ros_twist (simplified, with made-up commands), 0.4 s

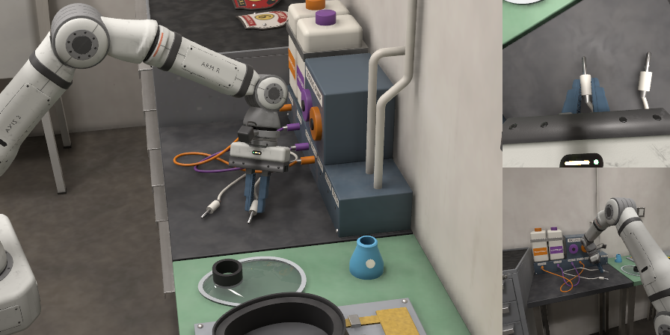R 596 -194 822, -29 -30 -91, -73 68 1, 14. Base. Camera 9 -1464 1677, 37 80 -48, 90 -44 -4

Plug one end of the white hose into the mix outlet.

twist: {linear: {x: 0.032, y: 0.014, z: 0.072}, angular: {x: -0.10, y: 0.05, z: 1.02}}
gripper: {position: 0.000}
cmd_vel: {linear: {x: 0.000, y: 0.000}, angular: {z: 0.000}}
